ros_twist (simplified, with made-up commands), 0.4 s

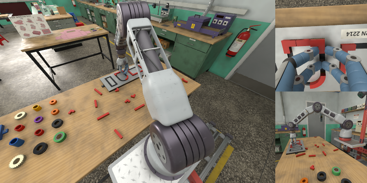R 947 -189 35, 1 0 -100, 0 -100 0, 8, tips 18 -10 146, 18 14 146, -18 7 146, -18 -4 146. Base. Head -36 47. Camera 270 143 574, 55 -40 -74, -59 -81 0

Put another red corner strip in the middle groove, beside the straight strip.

twist: {linear: {x: 0.001, y: 0.000, z: -0.008}, angular: {x: 0.00, y: 0.00, z: 0.00}}
gripper: {position: 0.000}
thumb: {thumb_x: 0.000, thumb_y: 0.000, thumb_z: 0.000}
index: {index_x: 0.000, index_y: 0.000, index_z: 0.000}
middle: {middle_x: 0.000, middle_y: 0.000, middle_z: 0.000}
ring: {ring_x: 0.000, ring_y: 0.000, ring_z: 0.000}
cmd_vel: {linear: {x: 0.000, y: 0.000}, angular: {z: 0.000}}
head: {pan: 0.00, tilt: 0.00}
